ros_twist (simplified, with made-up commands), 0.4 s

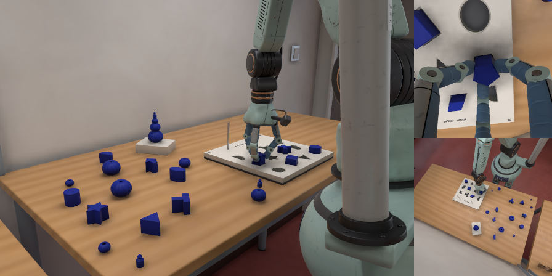R 309 -136 47, 0 0 -100, 65 76 0, 28, tips 0 -20 146, 21 12 146, -19 11 146. Base. Camera -219 616 365, 67 -69 -29, -72 -70 0

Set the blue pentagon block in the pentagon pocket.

twist: {linear: {x: 0.000, y: 0.000, z: -0.021}, angular: {x: 0.00, y: 0.00, z: 0.00}}
gripper: {position: 0.013}
thumb: {thumb_x: 0.000, thumb_y: 0.000, thumb_z: 0.000}
index: {index_x: 0.000, index_y: 0.000, index_z: 0.000}
middle: {middle_x: 0.000, middle_y: 0.000, middle_z: 0.000}
cmd_vel: {linear: {x: 0.000, y: 0.000}, angular: {z: 0.000}}
